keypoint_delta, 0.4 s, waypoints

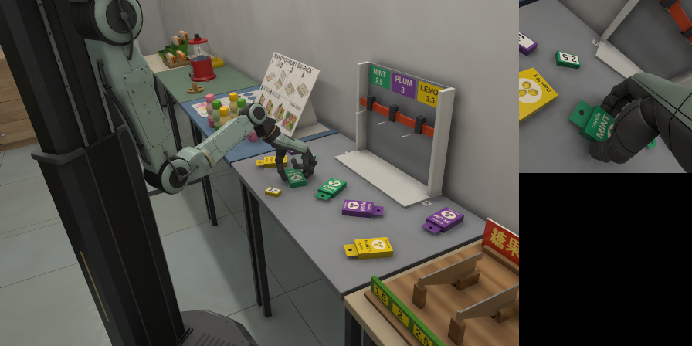R 54 695 1227, 1 100 -10, 99 0 17, 54, tips 19 18 149, 31 91 150, 8 90 150, -13 49 79. Base. Camera 715, -5 48 87, 100 10 0

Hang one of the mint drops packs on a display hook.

R501479499519501508486500501t501511499i499494500m500496499r500500495
